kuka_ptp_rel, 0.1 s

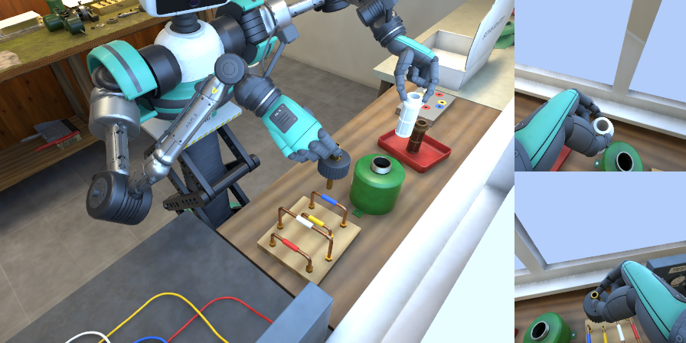R joints 73 36 -39 117 44 -91 94, 550 -66 1147, 29 60 -74, 90 -43 1, 3, tips 15 35 124, 16 60 125, 7 45 62, -10 43 56, -22 42 51. L joints 125 70 -101 115 70 -57 100, 574 217 1127, 36 -55 -75, -85 -53 -1, 17, tips 15 -25 124, 15 -68 126, 6 -45 63, -10 -42 56, -22 -42 51. Torso joints 237. Base. Camera 796 -479 1544, -53 49 -69, 71 70 -6

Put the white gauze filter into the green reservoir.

R: PTP_REL {A1 -0.19, A2 0.04, A3 -0.09, A4 0.10, A5 -0.12, A6 0.09, A7 0.08}
R: GRIP(0.2)
L: PTP_REL {A1 -0.98, A2 -2.07, A3 0.74, A4 0.20, A5 -0.46, A6 0.20, A7 1.10}
L: GRIP(1.4)
SET_torso({t1 1.2})
